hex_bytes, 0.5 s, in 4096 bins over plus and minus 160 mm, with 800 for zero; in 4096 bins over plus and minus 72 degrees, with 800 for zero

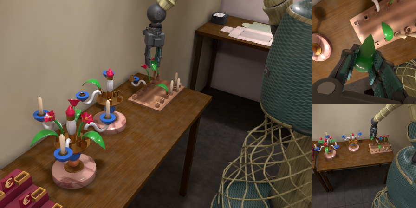R 37 652 1418, 0 100 -3, 95 1 32, 32. Base. Camera 885, 4 53 85, 100 -8 0

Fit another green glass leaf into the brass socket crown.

6A25D45CD80A80FA4EFC6800800800
